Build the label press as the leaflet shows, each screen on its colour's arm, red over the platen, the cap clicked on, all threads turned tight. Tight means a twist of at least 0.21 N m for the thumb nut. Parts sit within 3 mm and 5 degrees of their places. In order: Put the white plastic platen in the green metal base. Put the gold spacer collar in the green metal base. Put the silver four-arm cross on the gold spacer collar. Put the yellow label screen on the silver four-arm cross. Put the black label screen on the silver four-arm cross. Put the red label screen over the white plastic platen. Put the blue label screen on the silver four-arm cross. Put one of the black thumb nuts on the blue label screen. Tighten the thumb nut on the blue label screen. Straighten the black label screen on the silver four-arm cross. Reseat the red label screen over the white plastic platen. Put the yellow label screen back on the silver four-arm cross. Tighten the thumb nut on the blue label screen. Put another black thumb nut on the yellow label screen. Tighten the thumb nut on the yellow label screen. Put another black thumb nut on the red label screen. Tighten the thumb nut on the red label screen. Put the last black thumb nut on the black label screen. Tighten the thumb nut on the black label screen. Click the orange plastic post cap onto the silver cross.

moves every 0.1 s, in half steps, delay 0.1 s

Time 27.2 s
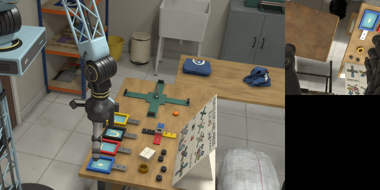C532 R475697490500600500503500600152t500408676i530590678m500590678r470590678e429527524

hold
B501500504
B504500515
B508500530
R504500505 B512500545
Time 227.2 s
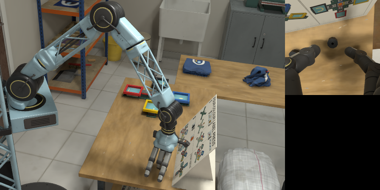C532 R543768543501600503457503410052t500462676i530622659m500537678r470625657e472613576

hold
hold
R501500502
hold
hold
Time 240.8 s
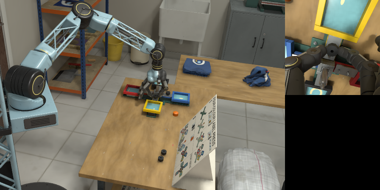C532 R536766685503600500400503495021t500476676i530595676m500520677r470595676e427653690

R502500499500508500500e493524514
R502500499500508500500e489532517
R500500500500508500500e487536519
R500500500500508500500e487540519
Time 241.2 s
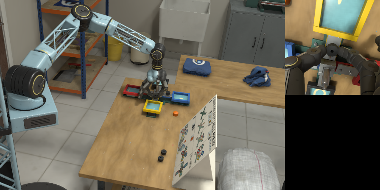C532 R536766685503600500400503501021t500476676i530595676m500520677r470595676e425657692

R501502492500510500500e485564526
R501504489498512501500e483598533
R501504492500510500500e483616533
R499502498500506500500e479624528
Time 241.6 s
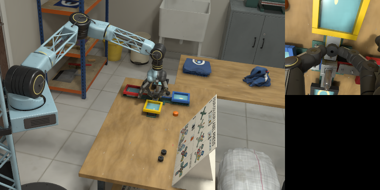C532 R536766685503600499400503509021t500476676i530595676m500520677r470595676e422670697

R495498504502502499500e480604520
R497500505e489558509
Re497520503
hold
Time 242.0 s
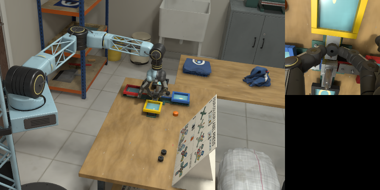C532 R536766685504600500401504510021t500476676i530595676m500520677r470595676e419690701

R498498501e498510501
Re496506501
R498500501
hold
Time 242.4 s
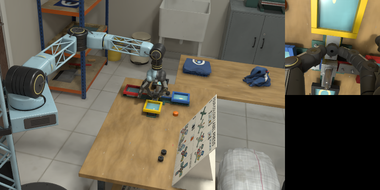C532 R536766685504600500401504510021t500476676i530595676m500520677r470595676e419691702

Rt500507498m500490497
R502498499t500501500m500499500
R502500499498496501500t500499500m500501500
R503500497
R503500497500490500500t500499499m500500499
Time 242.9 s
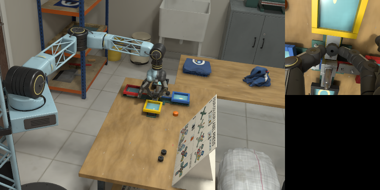C532 R536766685503600500400503509024t500474676i530595676m500522678r470595676e419691701

R500500497502482499500t500499500m500501500
R500498497500466500500t500496500m500503500
R502496499500442500500
R502494499500426500500i500507497r500507497e502488499
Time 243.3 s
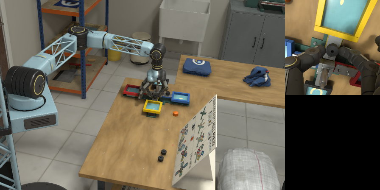C532 R536766685503600501401503490028t500473676i530595676m500524677r470595676e419690701

R499494498500420500500i500518490m500502500r500517491
R500496500500418500500i500520488r500517490e502494499
R500496500500418500500i500518488r500514491
R502498499500418500500i500513490m500501501r500511491e506496498
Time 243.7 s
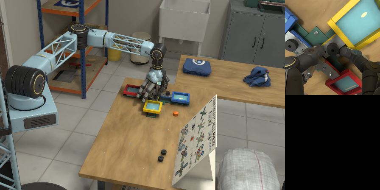C532 R536765685503600502423504436032t500471676i530613666m500526677r470611668e420687701

R500496500500416500500i500509493r500511491
R500500500500416500500r500508493e507492496
R500500500500416500500r500506495
R500500500500416500500e506498498
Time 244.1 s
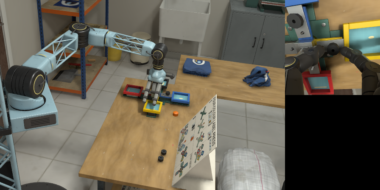C532 R536764685501600504473504404034t500471676i530624657m500527678r470623659e422685700

R500498500500416500500
R500502500500416500500e507492496
R500502500500416500500e507494496
R500500500500416500500
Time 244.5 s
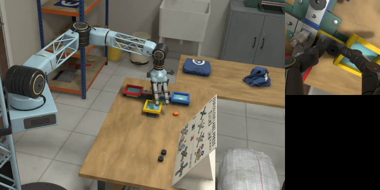C532 R536765685499600504534504406034t500471676i530624657m500527678r470625657e423683699

R500502500500414500500i500500499e506498498
R500504500500414500500
R500506500498416501500i500501499e506498498
R500500500500444500500
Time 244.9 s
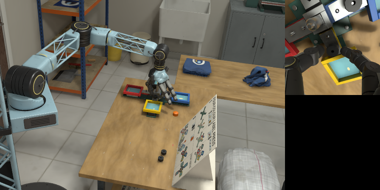C532 R536765685497600502583504444034t500471676i530624657m500527678r470625657e424682699

R499502498500478500500
R500500500
hold
hold
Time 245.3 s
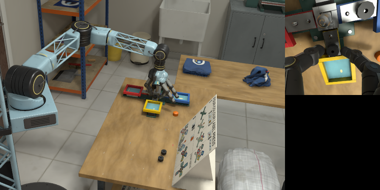C532 R536765685497600502591504459034t500471676i530625657m500527678r470625657e425682699

hold
hold
Re503474495
Re507452489
Re507444486
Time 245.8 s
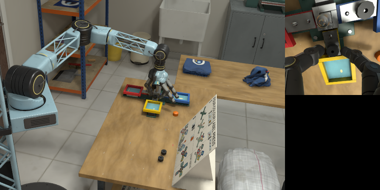C532 R536766685497600502591504459034t500471676i530625657m500527678r470625657e425680698

Re508446485
R502500499e510448484
Re510452484
Re510452481
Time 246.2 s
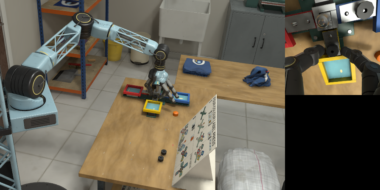C532 R536766685496600502591504459034t500471676i530625657m500527678r470625657e427668695

Re509450479
Re513454478
Re513456478
Re513460478
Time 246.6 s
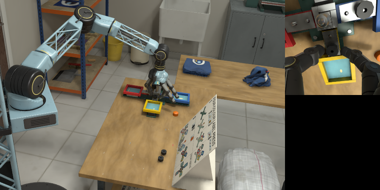C532 R536766685496600502591504459034t500471676i530625657m500527678r470625657e430659691

Re513458476
Re515460474
Re515462474
Re516464473
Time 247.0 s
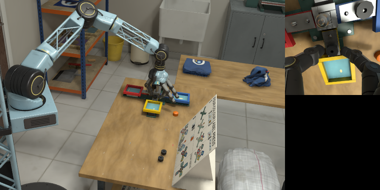C532 R536766685496600502591504459033t500471676i530625657m500527678r470625657e433650686

R500500500500494500500t500502500m500497500e516464473
R502500499500462500500t500505500m500494500
R502500496500428500500t500505500
R502500499500428500500t500505500m500495500
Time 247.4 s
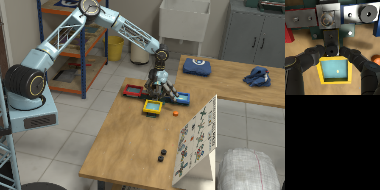C532 R536766685496600501597504476028t500473676i530625657m500524678r470625657e436643680

R502498499500462500500t500505498i500498502m500492497r500498502
R502500499500492500500t500512496i500494505m500482493r500494505
R502500499500504500500t500515494i500493506m500477490r500493506
R499498498500510500500i500493506m500480491r500493506
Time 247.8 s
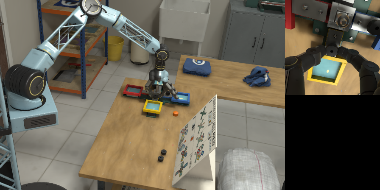C532 R537766685496600500600504500021t500475676i530621660m500519677r470621660e438640678

R499498498500520500500t500516495i500492506m500479492r500492506
R499498498500538500500t500515495i500492506m500480492r500492506e490514513
R500498500500566500500i500492506r500492506
R500500500500586500500t500513495i500492505m500481492r500492505
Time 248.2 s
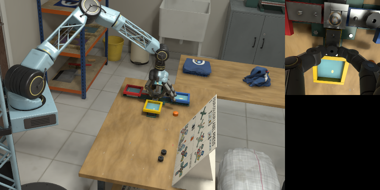C532 R537766685496600501598504480020t500476676i530612667m500519677r470612667e437641679

R500498500500592500500t500513496m500482493e484522521
R499498498500592500500t500512496i500497502r500497502
R499498498500592500500i500495502r500496502e484524521
R499500498500590500500m500483494
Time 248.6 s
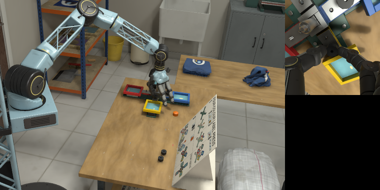C532 R536766685498600503564504423020t500476676i530606671m500519678r470606671e434646683

R500500500500590500500i500497502m500484494r500497501e483524520
R500498500502590499500t500511496i500495503r500497502
R500498500502590499500i500495502r500496502e481522518
R500498500500588500500i500498500m500485494
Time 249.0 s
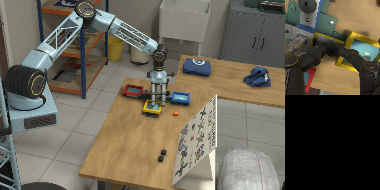C532 R536766685500600504504504400021t500476676i530600675m500520678r470601674e431651687

R500500500500586500500i500499500r500498500e484528519
R500498500500586500500i500497501r500498500
R499500498500584500500m500484494r500497501e486528517
R500498500500584500500
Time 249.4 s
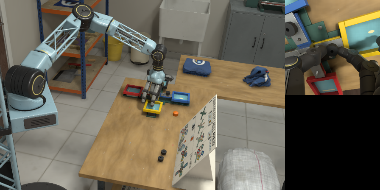C532 R536766685502600503444503417021t500476676i530596676m500520678r470597675e427656691

R500498500500584500500e484526516
R500498500502582499500
R500500500502560499500e489522512
R500500500500530500500
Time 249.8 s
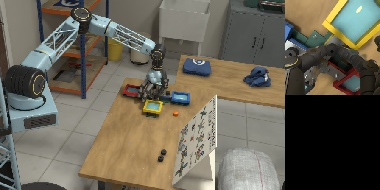C532 R536766685503600502407504463021t500476676i530595676m500520678r470595676e424661694

R500498500500512500500e495516507
R500498500500508500500
R499498498500508500500
R500498500500508500500
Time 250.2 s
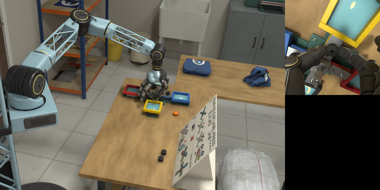C532 R536766685503600501404503473021t500476676i530595676m500520678r470595676e423665695

R500498500499508498500
R500498500499508498500
R500498500500508500500e497508503
R502498499500508500500
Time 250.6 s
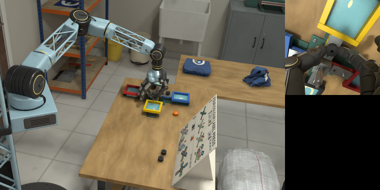C532 R536766685504600500402504479021t500476676i530594676m500520678r470595676e423665696

R502498499502508499500
R499498498502508499500
R499498498500510500500
R500498500500510500500
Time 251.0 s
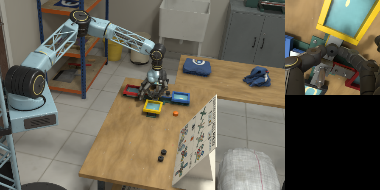C532 R536766685504600501401504485021t500476676i530594676m500520678r470595676e423666696

R500498500500508500500
R502498499500508500500
R500498500500508500500
R500498500500508500500
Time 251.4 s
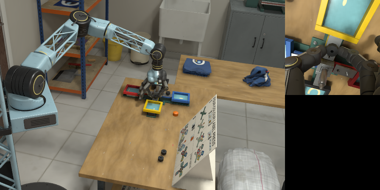C532 R536766685503600500400503491021t500476676i530594676m500520678r470595676e423667696

R499498498500508500500
R499500498500508500500
R500498500502508499500
R500498500502510499500
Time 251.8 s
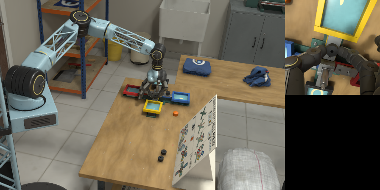C532 R536766685503600500400503497021t500476676i530594676m500520678r470595676e423667696

R500498500500510500500
R500498500500508500500
R500498497500508500500e497514505
R502502490500510500500e494552515
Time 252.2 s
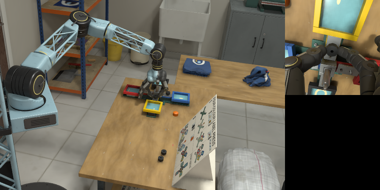C532 R536766685503600500400503503021t500476676i530594676m500520678r470595676e423667696

R502504487497512500500e487594524
R502500490499510498500e487618524
R499498498t500511496m500482493e487624519
R498498501502502499500e490592513
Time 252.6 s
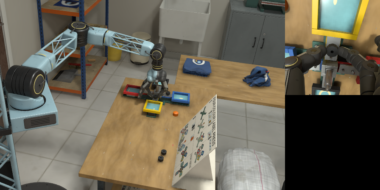C532 R536766684503600500401503510021t500476675i530594676m500520678r470595676e420683700

R497498500e495544507
Rt500512496
hold
Rt500511496m500484494
R500498500t500505499m500493498
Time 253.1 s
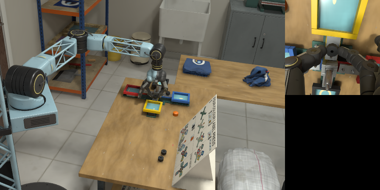C532 R536766685504600500401504511021t500476676i530594676m500520678r470595676e419695702

R500498503500498500500t500499500m500500501
R501498504500496500500m500501500
R501498502500494500500
R500500500500486500500t500499499m500500499
R500500500500478500500t500498499m500501499
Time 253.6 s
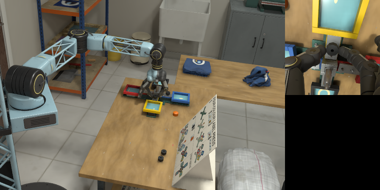C532 R536766685504600500400504507025t500475676i530594676m500522678r470595676e419695702

R502498499500460500500t500495500m500504500e504500499
R502496496500436500500m500504500
R502494496499422498500t500498500i500507497m500504500r500507497e504496499
R499494498500418500500i500516491r500516491
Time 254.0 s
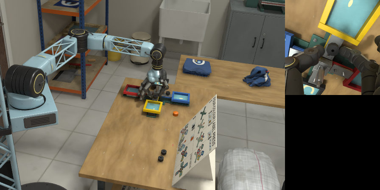C532 R536765685503600501404504472032t500471675i530595676m500526678r470595676e420694701

R500496500500418500500i500517491r500517490e502496499
R502496499500418500500i500516490r500516490
R500498497500418500500i500514490r500514490e506498498
R500496500500416500500i500512491r500511491e506496498
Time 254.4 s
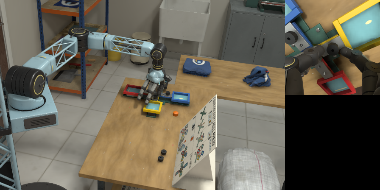C532 R537765685502600503437504423033t500471675i530614666m500527678r470615665e420692701

R500500500500416500500r500507494e506498498
R500500500500416500500i500504496r500504496e506496498
R500500497500416500500e510496497
R500500500498416501500i500501499e510498497
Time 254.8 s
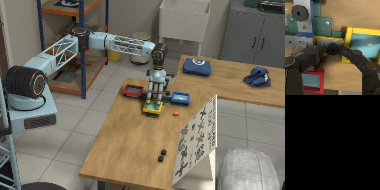C532 R537764685500600504493504400033t500471675i530623658m500527678r470623658e422691701

R500500500498416501500e506498498
R500502500500416500500r500501500e506498498
R502502499500416500500e506498498
R502504499500416500500e506498498
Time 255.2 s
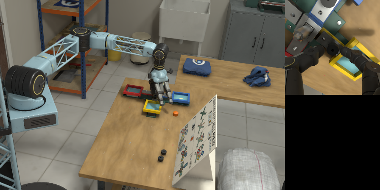C532 R536765685498600503552504415033t500471675i530625657m500527678r470625656e423691700

R500504500500416500500e504502499
R500504500500424500500
R500500500500454500500
R500500500500484500500
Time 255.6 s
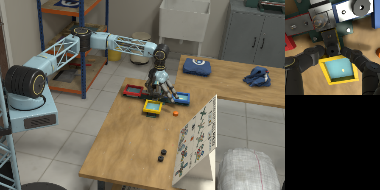C532 R537766685497600501590503456033t500471675i530625657m500527678r470625657e424691700

R500500500500498500500
hold
R502500499500492500500t500501500m500499500e500506500
R502500499500464500500t500504500m500496500e500506500
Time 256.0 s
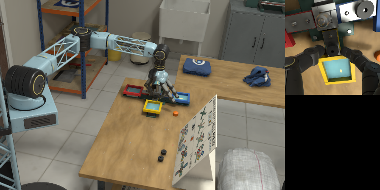C532 R537766685497600501591503459033t500471675i530625657m500527678r470625657e424690700

R502500499500434500500e504502499
R502500499500428500500m500496500
R502500499500458500500t500504500m500496500
R500500500500490500500t500503499i500499501m500494498
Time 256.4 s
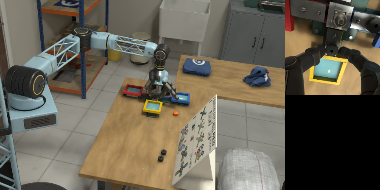C532 R537766685497600500600503500026t500474675i530625657m500523678r470625657e425691700

R500500500498506501500t500513495i500494505m500480492r500496503
R500500500500510500500t500522491i500493506m500468484r500493506e503510500
R500498500500516500500t500524490i500492506m500465482r500492506
R499498498500530500500t500525489i500492506m500465482r500492506
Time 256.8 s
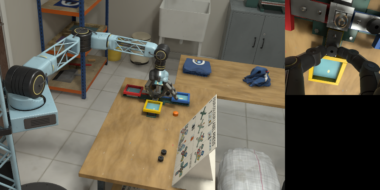C532 R537766685496600500600504496020t500476675i530619662m500519676r470620661e425691699

R499498498500556500500t500525490i500492506r500492506e500498500
R500500497500578500500t500524490i500492505m500465483r500492505e500502500
R500498500502586499500i500492505m500466483r500492505e498504501
R500498500502586499500t500523490i500492505r500492505
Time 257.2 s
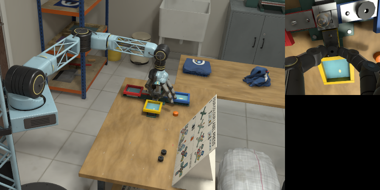C532 R537766684497600501589504454019t500477675i530609669m500519676r470610668e425691700

R499498498500586500500t500522491i500492505m500467484r500492505e496498501
R499500498500586500500i500492505r500492505e498504501
R500498500500584500500i500494503r500493504e494506502
R500498500500584500500e494504502
